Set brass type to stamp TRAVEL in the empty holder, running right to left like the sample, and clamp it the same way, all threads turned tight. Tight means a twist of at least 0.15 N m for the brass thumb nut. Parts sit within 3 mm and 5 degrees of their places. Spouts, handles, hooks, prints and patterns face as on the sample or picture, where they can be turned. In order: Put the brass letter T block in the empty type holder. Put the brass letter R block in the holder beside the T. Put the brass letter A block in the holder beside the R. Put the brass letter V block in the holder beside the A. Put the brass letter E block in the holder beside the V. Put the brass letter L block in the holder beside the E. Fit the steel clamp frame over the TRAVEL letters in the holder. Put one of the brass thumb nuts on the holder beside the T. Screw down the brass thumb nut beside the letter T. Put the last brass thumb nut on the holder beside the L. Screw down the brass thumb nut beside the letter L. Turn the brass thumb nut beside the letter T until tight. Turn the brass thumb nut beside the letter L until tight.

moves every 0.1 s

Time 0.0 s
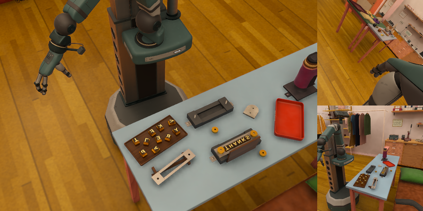C553 R401735454501600499429500430096t515488623i521606624m504606625e476651536

hold
Rm500498500
Ri498500500m500481499
Ri496500500m500456485
Ri495500500m501445462
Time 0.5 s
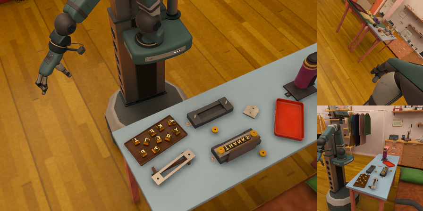C553 R401735454501600499429500430086t515488623i518605624m504573618e476651536

Rm502458456
Ri498500500m502482468
hold
Rm500499493
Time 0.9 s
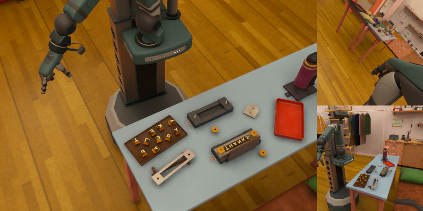C553 R401735454501600499429500430072t515488623i516605624m506544578e476651536

hold
R500499500m500500497
R500495500e500495500
R500490500e500489500
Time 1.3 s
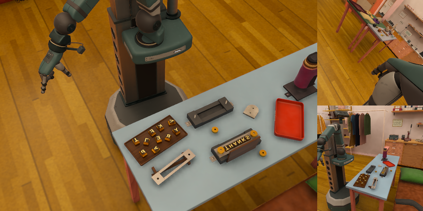C553 R401733454501600499429500430072t515488623i516605624m506544575e476650536

R500485500e500484500
R500481500e500481500
R500476500e501479501
R500474500e501478501
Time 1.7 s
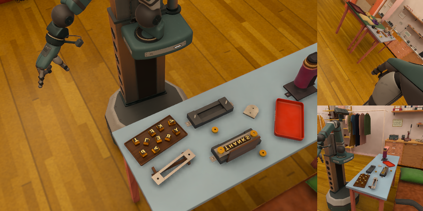C553 R401724454501600499429500430072t515488623i516605624m506544574e477643537

R500475500e501478501
R500477500e500478500
R500477500e500478500
R500479500e500478500
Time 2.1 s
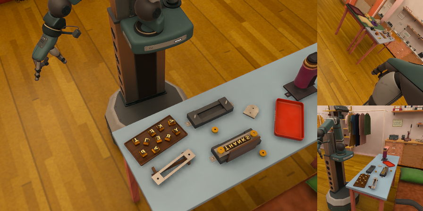C553 R401714454501600499429500430072t515488623i516605624m506544574e477633537

R500479500e500478500
R500479500e500478500
R500479500e500478500
R500478500e500478500
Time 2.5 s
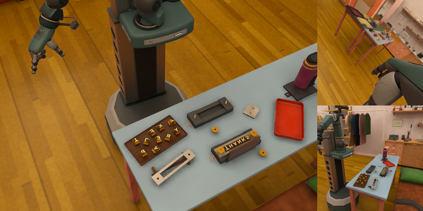C553 R401705454501600499429500430072t515488623i516605624m506544574e477624537

R500477500e500478500
R500478500e500478500
R500479500e500478500
R500479500e500478500
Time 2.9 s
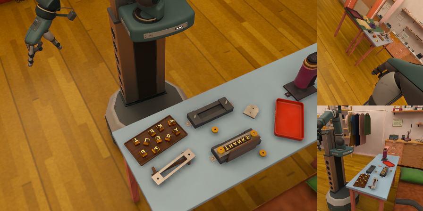C553 R401696454501600499429500430072t515488623i516605624m506544574e477615537

R500478500e500478500
R500478500e500478500
R500478500e500478500
R500478500e500478500
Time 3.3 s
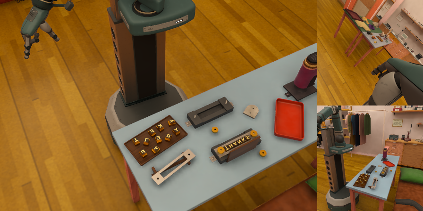C553 R401687454501600499429500430072t515488623i516605624m506544574e477606537

R500478500e500478500
R500479500e500478500
R500479500e500478500
R500481500e499478499
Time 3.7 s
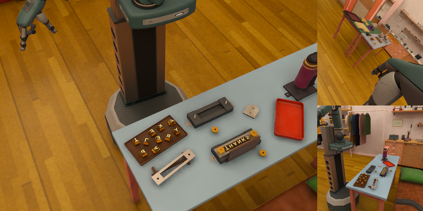C553 R401678454501600499429500430072t515488623i516605624m506544574e477597537

R500485500e498480498
R500491500e499486499
R500495500
R500498500
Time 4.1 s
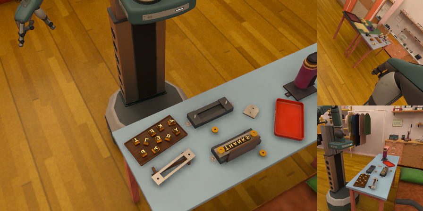C553 R401675454501600499429500430072t515488623i516605624m506544574e476591536

hold
hold
R508511496498501499500t500503501i500497501
R517523492496502499500t500512501i499489501
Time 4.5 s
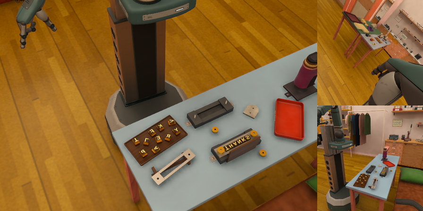C553 R403678453502600498428499430069t515489623i516604624m506544574e476591536

R525535489494502498500t500511501i499489501
R529540486493502497500t500513500i500487500
R531544485492503496500t500511500i500488500
R531545485492503496500t500512500i500487500
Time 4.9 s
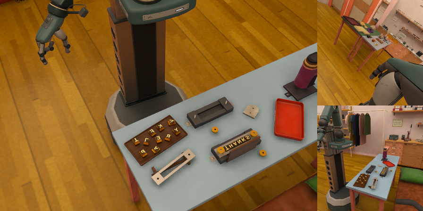C553 R415695448506599487426496433045t515505624i515586625m506544574e475592533

R532544486492502496500t500514500i500487500
R533544487492502496500t500512500i500488500
R534544490492502495500t500510500i500488500
R535544492492502495500t500509500i500495500
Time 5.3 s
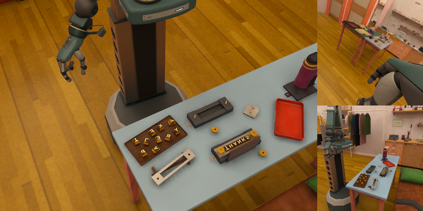C553 R428713443512596476424493436023t515519625i515571625m506544574e471595523

R536543496493501495500t500507500i500495500
R537543499493501494500t500507498i501490498m500500499
R538542502493501494500t500502500i500498500m500499500
R539541504493500494500t501511498i501490498m500500499
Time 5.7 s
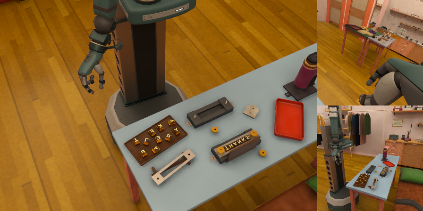C553 R443731443519592467422493438013t515526624i516566625m506543574e467601509

R539540508493500494500t500499501i499503501m500500501
R540539510494500494500
R540539512494499494500i499506501
R540538513494498494500
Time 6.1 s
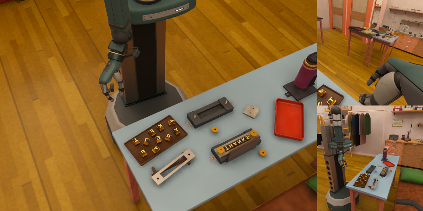C553 R460747447527587459422495437015t515526624i515568625m506544575e466614491

R540538514494498493500
R540538514495498493500
R539537514495497493500
R537535513495496493500
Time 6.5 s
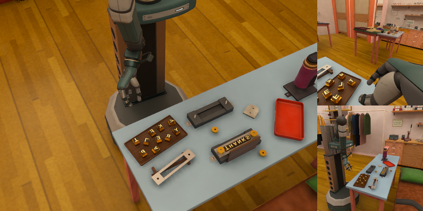C553 R476762453537581454424498435015t515525625i515568625m506544575e470636473

R533531512496496494500
R527526509497497495500
R516515506498498496500
R506505502
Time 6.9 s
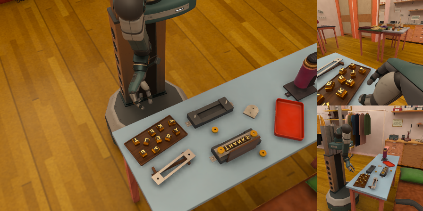C553 R485771457544576453427500432015t515525625i515568625m506544575e477654465

hold
hold
R499500495501496505500
R499500491502493509500
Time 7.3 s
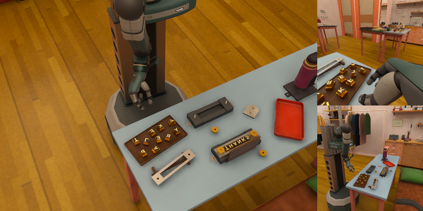C553 R485771456542579455429497429015t515525625i515568625m506544575e477653465

R498500489503490512500
R498500487503488514500
R497500487503488515500
R497500487503488515500
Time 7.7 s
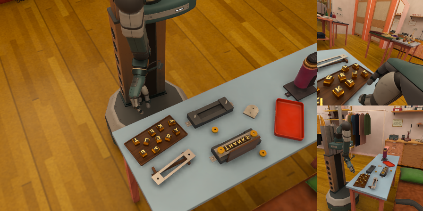C553 R484772451532588464443487419015t515525625i515568625m506544575e477648466

R498500487503487515500
R498500486503487515500
R498501487503487514500
R498501487503487514500
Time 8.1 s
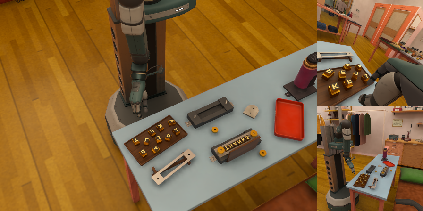C553 R482773446518594472463481409015t515525625i515568625m506544575e478644468

R498501488503487514500
R498501487503487514500
R499501488503487514500
R499501488503487514500
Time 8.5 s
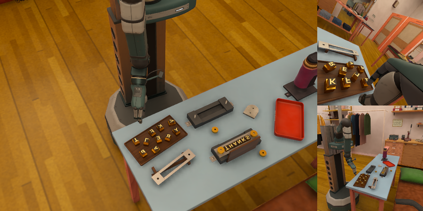C553 R481773441503598478485479403015t515525625i515568625m506544575e479641469

R499501488502487514500
R498501487502487514500
R498501488502487514500
R498501488503487514500
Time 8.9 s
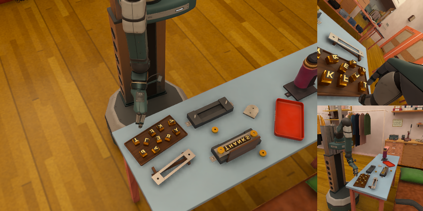C553 R480774436487597480508481402015t515525625i515568625m506544575e480640469

R499502488503487514500
R499502488502487514500
R499502489502487514500
R498502489502487514500
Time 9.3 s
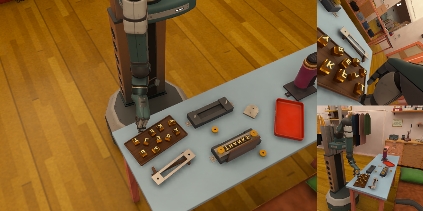C553 R478774431471593479530488405015t515525625i515568625m506544575e481639469

R498502488502486514500
R499502489502487513500
R499501490502488512500
R498501491502490510500
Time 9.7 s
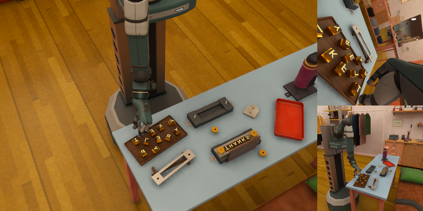C553 R477775426459588475548498412015t515525625i515568625m506544575e482640469

R499501495501494506500
hold
hold
R500500500500500500500
R500501499
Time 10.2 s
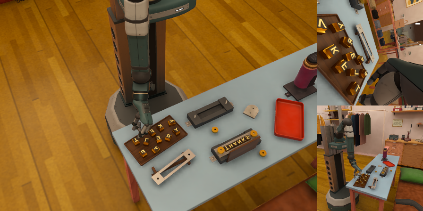C553 R477775425457586474551500414015t515525625i515568625m506544575e483640469

R499506496500499501500
R498512493499499502500
R498517493499499502500
R498517494499499501500
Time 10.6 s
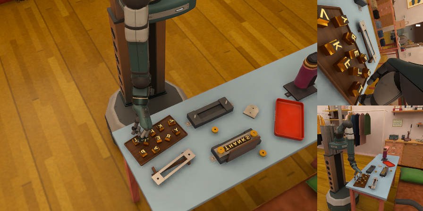C553 R476781423455585472553500415015t515525625i515568625m506544575e482645467

R499515497499499501500
R500512500
R500507500
hold
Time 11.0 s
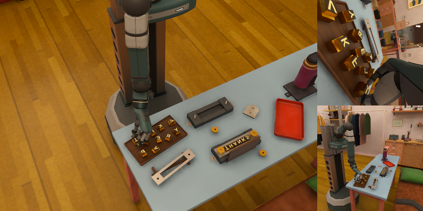C553 R476785422455584471553500415015t515525625i515568625m506544575e482650465

hold
hold
Rt500503500i500499500m500500499
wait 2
Ri500499500m500500499
Rt500501500m499500500
Rt500501500i500499500m500500499
Rt500502500
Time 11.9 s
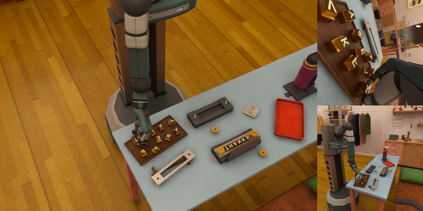C553 R476785422455584471553500415011t515529625i515567625m506544573e482650465

Ri500499500m500500501
R500500500501502498500m500499500
R500499499504506494500i500499500m500500499
R499499498505510490500t499500500i500498500m500500501
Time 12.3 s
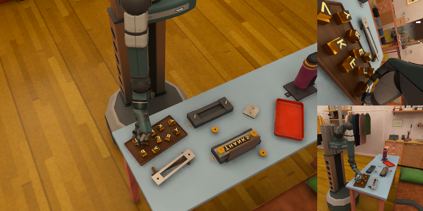C553 R476784422458588477549500413010t515530625i515566625m506543573e482649465

R499499498505513488500
R498499498505514488500
R498499498505514488500
R498499498504515488500
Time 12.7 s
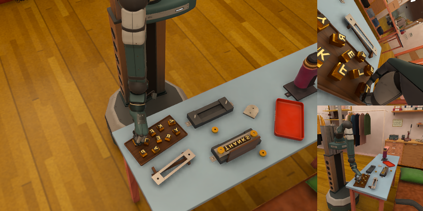C553 R476785422471595490530500405009t515530625i515565625m506543575e480647466

R498499499503515488500
R498499499503516488500
R498500499502516488500
R498500499501516489500
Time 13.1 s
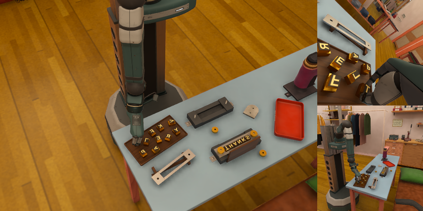C553 R476785422487599499507500400009t515530625i515565625m506543575e479645467

R498500500500516489500t501500500
R498499500499516489500
R497500500499516489500
R497500500499515490500
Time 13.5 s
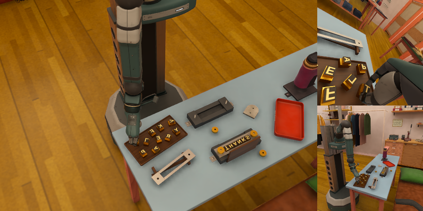C553 R476785421503600500484500401009t515529625i515565625m506543575e477645467

R498500501498514491500
R499500501498510493500
hold
hold
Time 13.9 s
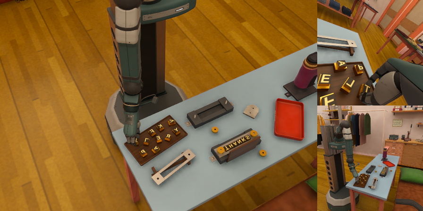C553 R476784422511599497473500404009t515529625i515565625m506543575e476646467

R499500500500500500500
hold
R500500500t500506500i500495500
R501500499
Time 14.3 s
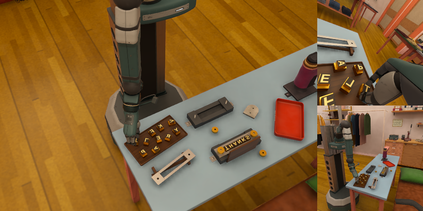C553 R475784422511599497473500404008t515531625i515564626m506543575e476646467

Rt500502500i500499500
R501500499t500505498i500496498m500500498
R501495500i501495498m500500497
R500486500t500508498i501493498
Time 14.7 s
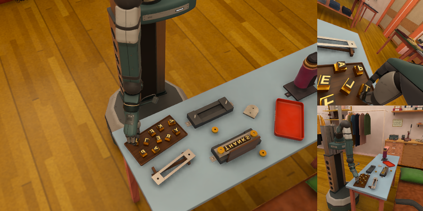C553 R476783421511599497473500404007t515531625i515563625m506544573e476645467

R504475502500499500500i501493499m500500497
R511466505500498500500m500500497
R523470511500495500500m500500497
R535482518500492500500
